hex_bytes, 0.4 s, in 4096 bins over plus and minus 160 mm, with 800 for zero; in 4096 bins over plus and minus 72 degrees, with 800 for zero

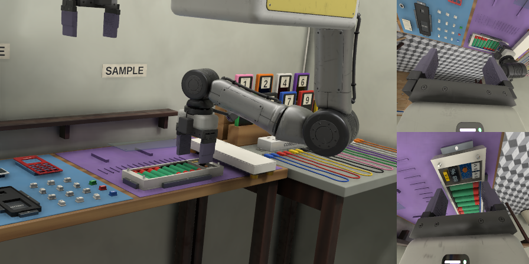R 22 353 1314, 0 100 -1, 67 0 -74, 72. L -224 73 1202, 0 100 0, 68 0 73, 94. Base. Camera 405, 2 22 98, 100 -9 0

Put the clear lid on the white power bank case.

B5955C6A97FE7517EE09B800800800800800800000800800800
